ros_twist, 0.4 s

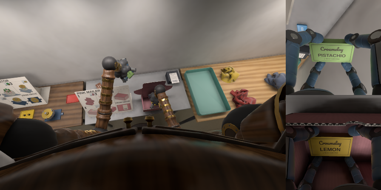R 418 -150 30, 0 0 -100, 64 77 0, 93, tips 0 -56 179, 57 1 179, 0 57 179, -56 0 179. L 598 92 307, 40 -21 -89, 14 98 -17, 74, tips 0 48 178, 46 3 178, -2 -46 178, -46 -3 177. Base. Camera 90 -3 1066, 37 -2 -93, -6 -100 0

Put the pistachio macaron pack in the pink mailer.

right_twist: {linear: {x: -0.001, y: 0.000, z: 0.022}, angular: {x: 0.00, y: 0.00, z: 0.00}}
right_gripper: {position: 0.093}
right_thumb: {thumb_x: 0.000, thumb_y: -0.007, thumb_z: 0.001}
right_index: {index_x: 0.012, index_y: 0.001, index_z: 0.002}
right_middle: {middle_x: 0.000, middle_y: 0.011, middle_z: 0.002}
right_ring: {ring_x: -0.018, ring_y: -0.001, ring_z: 0.003}
left_twist: {linear: {x: 0.000, y: 0.000, z: 0.000}, angular: {x: 0.00, y: 0.00, z: 0.00}}
left_gripper: {position: 0.058}
left_thumb: {thumb_x: -0.003, thumb_y: 0.001, thumb_z: 0.000}
left_index: {index_x: 0.000, index_y: 0.000, index_z: 0.000}
left_middle: {middle_x: 0.000, middle_y: 0.000, middle_z: 0.000}
left_ring: {ring_x: 0.000, ring_y: 0.000, ring_z: 0.000}
cmd_vel: {linear: {x: 0.000, y: 0.000}, angular: {z: 0.000}}
